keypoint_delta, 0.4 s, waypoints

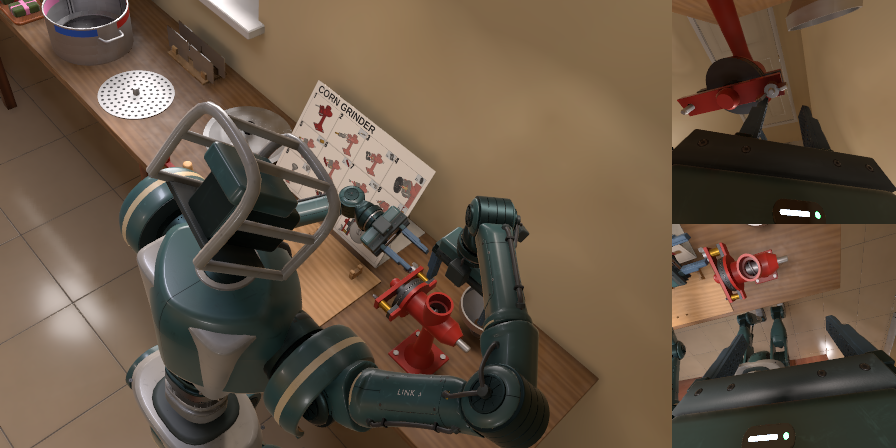R 308 946 649, 0 100 0, 66 0 -75, 110. L 295 1175 899, 67 0 -74, 66 -45 60, 44. Base. Camera 2154, 8 76 64, 100 -10 0

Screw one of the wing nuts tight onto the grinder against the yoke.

R500500500 L501529500504499503496497495 B500500500
